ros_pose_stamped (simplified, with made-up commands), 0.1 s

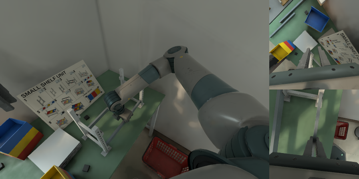R 490 -148 63, 13 -21 -97, -85 -53 0, 12. L 585 278 348, 0 0 -100, 100 0 0, 32. Base. Head -26 45. Camera 130 -35 700, 64 -31 -71, -44 -90 0
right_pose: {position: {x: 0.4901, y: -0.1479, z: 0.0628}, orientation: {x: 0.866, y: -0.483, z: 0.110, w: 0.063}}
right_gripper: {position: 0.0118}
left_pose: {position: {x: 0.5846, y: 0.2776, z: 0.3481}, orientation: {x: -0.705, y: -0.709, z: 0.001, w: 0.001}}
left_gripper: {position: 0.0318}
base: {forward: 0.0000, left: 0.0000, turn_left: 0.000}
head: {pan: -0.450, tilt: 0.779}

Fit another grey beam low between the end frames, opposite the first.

right_pose: {position: {x: 0.4897, y: -0.1478, z: 0.0520}, orientation: {x: 0.866, y: -0.483, z: 0.111, w: 0.062}}
right_gripper: {position: 0.0000}
left_pose: {position: {x: 0.5845, y: 0.2778, z: 0.3481}, orientation: {x: -0.705, y: -0.709, z: 0.001, w: 0.000}}
base: {forward: 0.0000, left: -0.0001, turn_left: 0.000}
